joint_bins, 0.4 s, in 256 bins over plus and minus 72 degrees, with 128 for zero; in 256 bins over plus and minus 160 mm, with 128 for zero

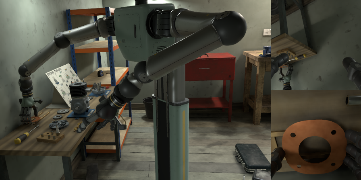R joints 78 47 -124 49 -49 20 53, 559 -537 34, 1 0 -100, 65 76 1, 93, tips 0 -58 145, 23 51 147, 0 53 146, -23 51 146. L joints 90 82 -121 127 -20 -6 -43, 473 234 213, 46 -54 -71, 88 38 28, 85, tips 0 52 145, 23 -103 129, 0 -51 147, -23 -102 129. Torso joints 839. Base. Camera 792 1063 596, -52 -81 -27, -84 55 -5

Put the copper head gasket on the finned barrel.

130 129 128 130 127 127 128 159 128 128 128 128 128 128 128 128 128 128 128 128 131 128 127 129 126 128 129 173 128 128 128 128 128 128 128 128 128 128 128 128 150 128 128 128
